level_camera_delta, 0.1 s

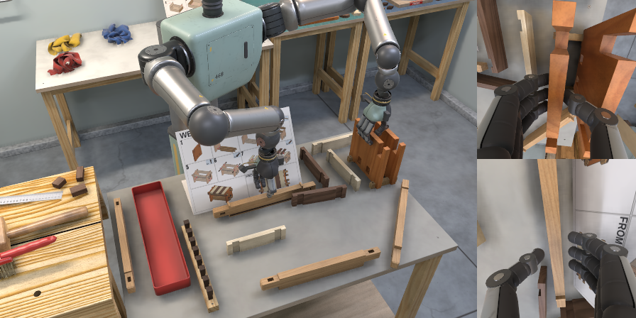R 65 1064 1084, -1 100 3, -32 -3 95, 34, tips 0 -27 145, 23 25 146, 0 25 146, -23 25 146. L 448 970 1240, -6 100 -2, 94 6 33, 12, tips 0 15 144, 23 -15 146, 0 -15 146, -23 -15 146. Base. Camera 1995, -2 65 76, 100 3 0

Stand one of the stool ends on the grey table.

R500500500500500500501t500500500i500500500m500500500r500500500 L500484499500500500488t500476487i500513495m500513495r500513495 B500500500
